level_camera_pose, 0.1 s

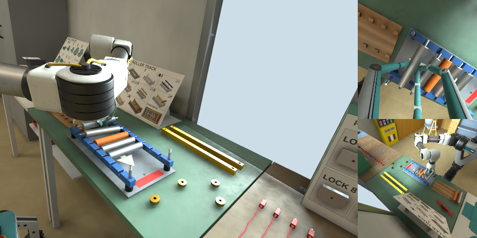R -257 374 744, 0 100 0, 74 0 -67, 16, tips 0 -33 199, 4 3 199, -4 3 199. Base. Camera 453, 6 38 92, 99 -16 0
R436594436500600500574500433016t500500500i500500500m500500500 B500500500

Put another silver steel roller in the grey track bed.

R436594436499600500574500433022t500516496i482488490m519488491
